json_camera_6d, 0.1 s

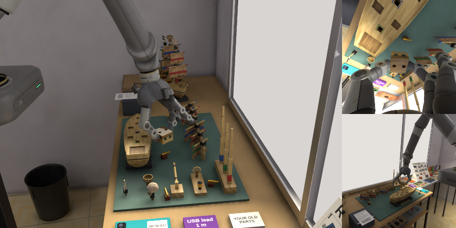R -28 54 1093, 20 91 36, 72 -38 57, 38, tips 0 -32 176, 30 101 174, 0 29 177, -30 104 173. Base. Camera 668, -3 -90 -43
{"arm": {"position": [-0.028, 0.054, 1.093], "rotation": [-0.661, -0.147, 0.735, 0.723, -0.385, 0.574], "gripper": 0.038, "thumb": [0.000, -0.032, 0.176], "index": [0.030, 0.101, 0.174], "middle": [0.000, 0.029, 0.177], "ring": [-0.030, 0.104, 0.173]}, "base": [0.000, 0.000, 0.000]}

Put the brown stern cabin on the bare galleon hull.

{"arm": {"position": [-0.041, 0.049, 1.085], "rotation": [-0.408, -0.237, 0.882, 0.901, -0.263, 0.346], "gripper": 0.023, "thumb": [0.000, -0.013, 0.170], "index": [0.030, 0.097, 0.176], "middle": [0.000, 0.001, 0.167], "ring": [-0.030, 0.108, 0.170]}, "base": [0.000, 0.000, 0.000]}
